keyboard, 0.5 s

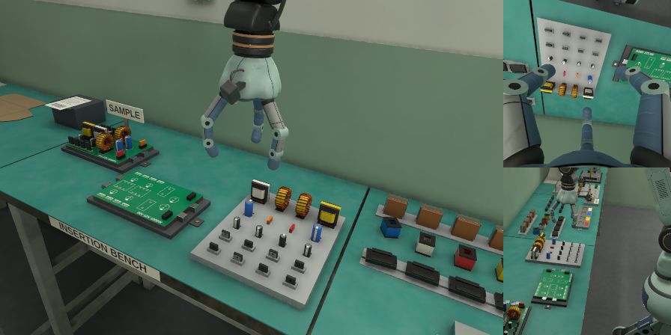R 6 238 499, 0 100 -1, -68 1 73, 96, tips 0 -60 147, 47 27 147, -47 27 147. Base. Camera 432, 3 48 88, 100 -6 0

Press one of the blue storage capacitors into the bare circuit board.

> a20 f56 w31 e10 x38 thumb 0 13 0 index -16 -9 0 middle 16 -9 0
